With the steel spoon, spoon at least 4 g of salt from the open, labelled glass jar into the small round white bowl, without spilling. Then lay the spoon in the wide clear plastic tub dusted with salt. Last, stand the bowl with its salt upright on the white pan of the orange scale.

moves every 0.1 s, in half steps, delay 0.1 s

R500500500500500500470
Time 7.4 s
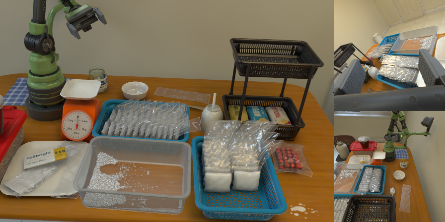C534 R438609536552507415419536453094

R503502499500500504500
R509506500499502511500
R517512501499504522500
R526520501496508531500
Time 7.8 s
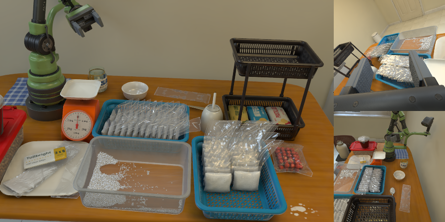C534 R439609536552509415418533453064

R535528501498508543500
R544536501501510555500
R556546502505508569500
R566554505508506581500
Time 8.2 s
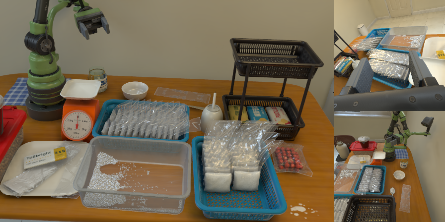C534 R444614537544520412410511458064

R575564504516502589500
R583572508523498592500
R589580508533490590500
R594586511542482586500
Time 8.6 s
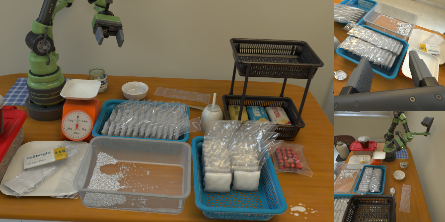C534 R456624537526545414414470459064

R601592512549474578500
R608600515557466571500
R614608516563456558500
R621614519568450543500
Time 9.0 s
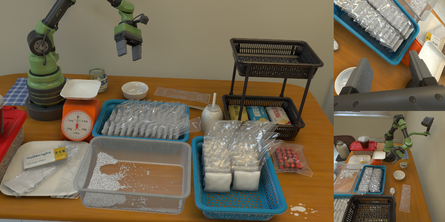C534 R472639539509573433439451438064

R628618520569444523500
R629622521564440506500
R628620518554440488500
R625616517543444474500
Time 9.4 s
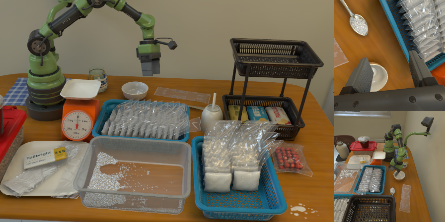C534 R492658542512594467469472409064

R609610513531454466500
R591606509520464467500
R564592506512476475500
R538576504
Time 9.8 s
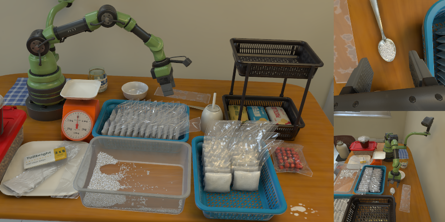C534 R511678544534594490492492401064

R517552501
hold
R502512501
hold
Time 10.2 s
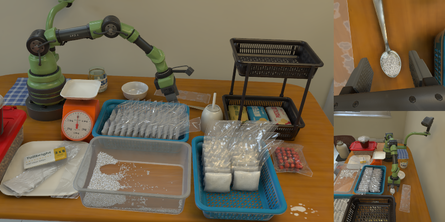C534 R513684544537593492494493400064

hold
R499502502500500500497
R502514501500500500496
R502528501
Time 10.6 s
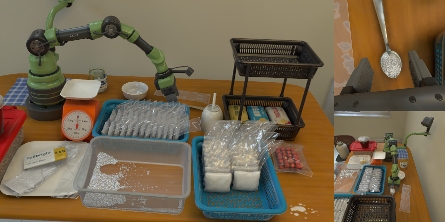C534 R513685545537593492494493400060

R502536501500500500497
R500536500
R500526500500500500497
hold
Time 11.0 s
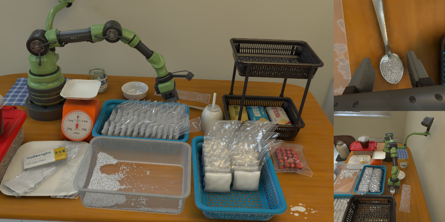C534 R513690545537593492494493400054

R500504500500500500497
R500500500
R500500500500500500497
hold
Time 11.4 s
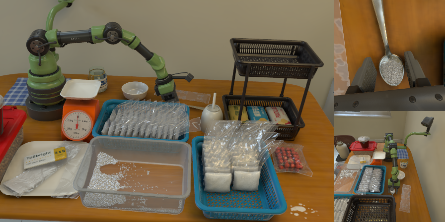C534 R513691545537593492494493400048

R500500500500500500497
hold
R500500500500500500497
hold
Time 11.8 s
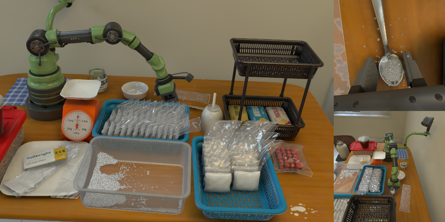C534 R513691545537593492494493400043

R500500500500500500497
hold
R500500500500500500490
R500500500500500500490
R497494501500500500490
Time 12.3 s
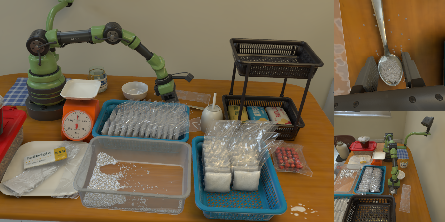C534 R513691545537593492494493400042

R490482502
R482472514500502500500
R477468540500506500500
R472468569500512500500
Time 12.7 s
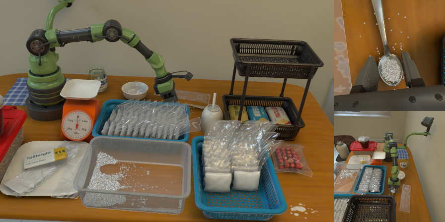C534 R512689545537593492494493400042

R466470597500516500500
R457472610500520500500
R446476616500522500500
R435482615500524500500
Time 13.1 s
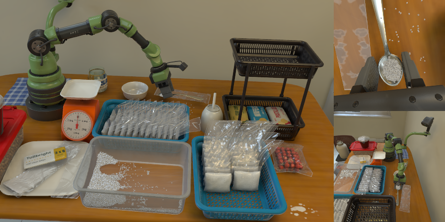C534 R507684558536592489486493401042

R424488610500526500500
R414494603500526500500
R405500595502526501500
R398506587502526501500
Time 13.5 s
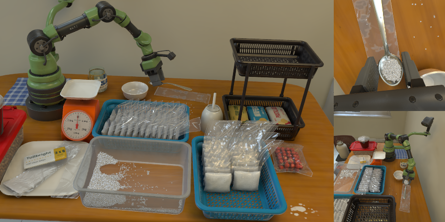C534 R495682576535592483473493404042

R391514581502526501500
R388520574500526500500
R390524565500524500500
R400526557500522500500
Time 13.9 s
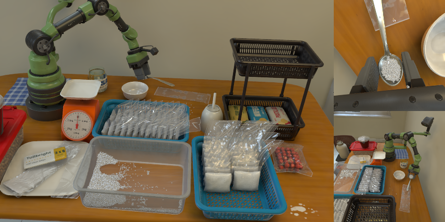C534 R478683590532592479459494409042

R418530543501516503500
R440532529501512503500
R466532517
R483528508
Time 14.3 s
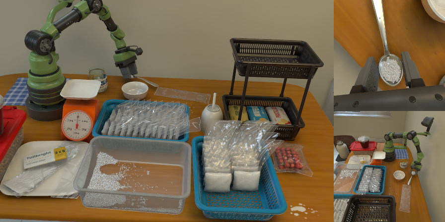C534 R464687598530592476450493414042

R494520504500502500500
hold
hold
R500500500
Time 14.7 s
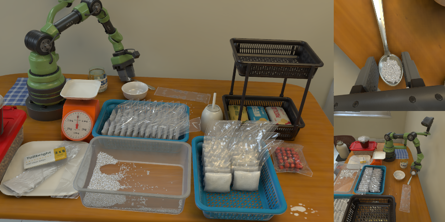C534 R462691599529593476449493414042

hold
R501500498500500500511
hold
hold
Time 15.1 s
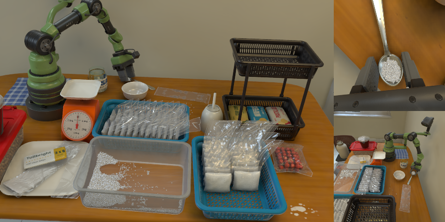C534 R462691599529592475449493414046

R500500500
hold
hold
R500498500
R503486499499500502500
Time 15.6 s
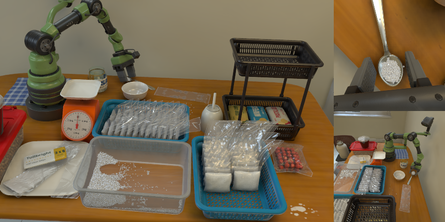C534 R462691599529592475449493414053

R506472496498502504500
R517466488499506513500
R532468480500510524500
R545478470506512538500
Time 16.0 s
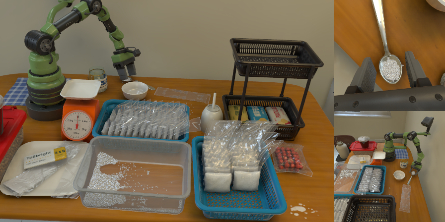C534 R463688598527593475448492415053

R554486466516510550500
R557492467531504552500
R556496471542498546500
R550498477546494535500
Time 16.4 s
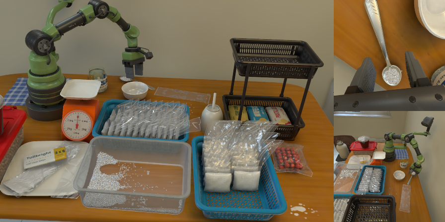C534 R471685593502598480446484418053

R542500482544494525500
R530506488534494516500
R519512493524496509500
R511512496514496504500
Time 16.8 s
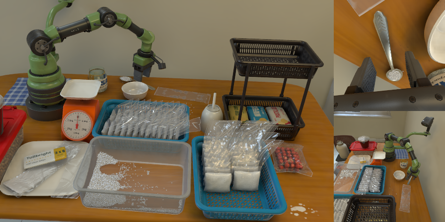C534 R478685590485599504450495414053

hold
hold
hold
hold
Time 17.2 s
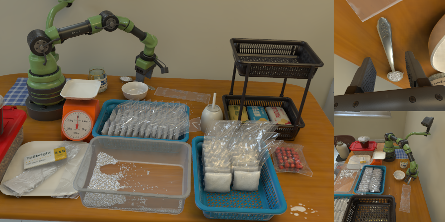C534 R479686589483598509451500413053

hold
R501514498500502500497
R504528495
R504538495500502500497
R504536497
R501524498500500500497
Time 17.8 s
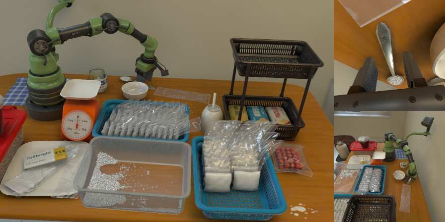C534 R480690589483598509450500413047

hold
R500504500500500500497
R500502500
R500500500500500500497
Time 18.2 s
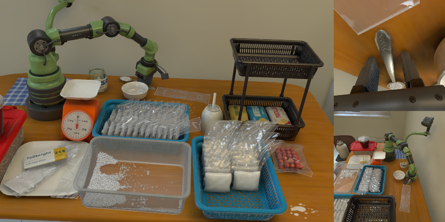C534 R480693589483598509450500413041

R500500500
R500500500500500500497
hold
R500500500500500500497
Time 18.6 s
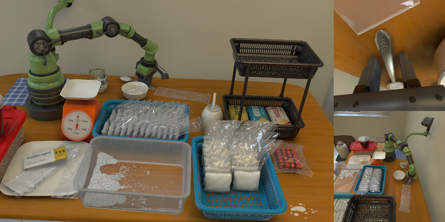C534 R480693589483598509450500413035

hold
R500500500500500500497
hold
R500500500500500500497
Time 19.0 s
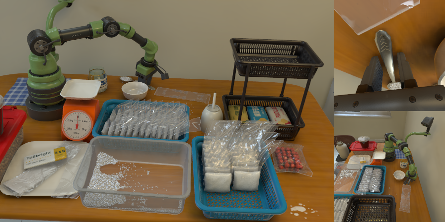C534 R480693589483598509450500413029

hold
R500500500500500500497
hold
R500500500500500500497
